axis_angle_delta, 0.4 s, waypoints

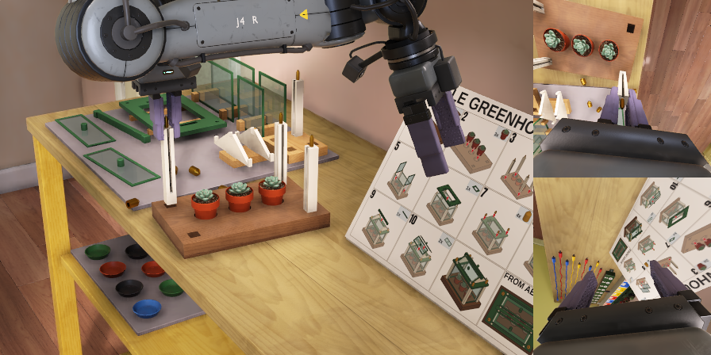R 406 -304 261, 32 -22 -92, 56 83 0, 94. L 80 78 167, 0 0 -100, -97 -23 0, 17. Base. Camera -17 -1251 688, 18 89 -42, 98 -20 0

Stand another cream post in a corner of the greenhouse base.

right position: 0.0 -0.1 -0.1; rotation: -0.19 0.74 0.64 0.7
left position: 0.0 0.2 -0.8; rotation: -0.22 -0.31 -0.92 0.2; gripper: 0.0
base: 0.0 0.0 0.0
